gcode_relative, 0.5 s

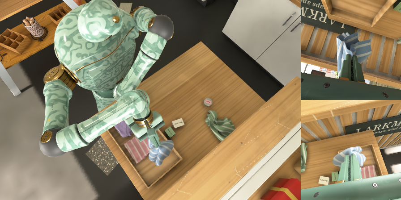R 607 -134 307, 64 -15 -76, -14 -99 8, 2. L 554 -124 236, 86 -16 -48, 14 99 -7, 2. Base. Camera 648 -203 1011, -25 24 -94, 70 71 -1

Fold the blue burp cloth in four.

T1 G91 G1 X-0.5 Y9.5 Z4.1 A3.3 B-6.8 C1.1 S0.8
T2 G91 G1 X3.8 Y10.7 Z0.5 A3.0 B-6.9 C0.8 S0.8
